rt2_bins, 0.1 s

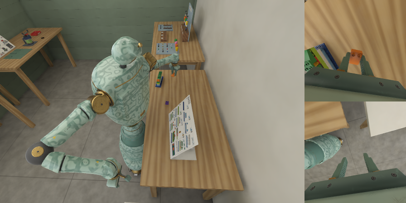R 282 -432 178, 0 -1 -100, 48 -88 1, 50. L 59 691 110, 2 3 -100, 98 -20 2, 31. Base. Camera 586 -487 1087, -39 54 -74, 83 55 -3

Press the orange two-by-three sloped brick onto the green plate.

0 128 128 128 128 128 128 139 111 118 135 128 128 145 207 128 128 128
